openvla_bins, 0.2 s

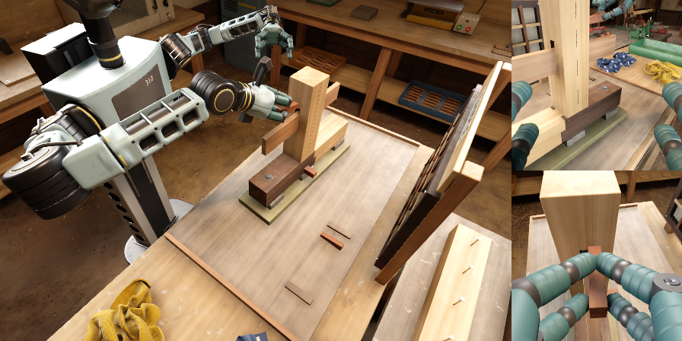R 64 -162 700, 65 -8 76, 66 55 -51, 0, tips 19 -7 130, 19 6 130, -19 14 132, -19 -12 132. L 63 -411 978, 3 83 -56, -100 0 -4, 95, tips 19 56 131, 19 -55 131, -19 -55 131, -19 55 131. Base. Camera 807, 0 -66 -75

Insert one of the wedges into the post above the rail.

129 132 138 128 126 126 0 128 128 128 128 128 128 128 128 128 128 128 128 128 128 128 128 128 128 218 128 128 128 128 128 128 128 128 128 128 128 128 128 128 128
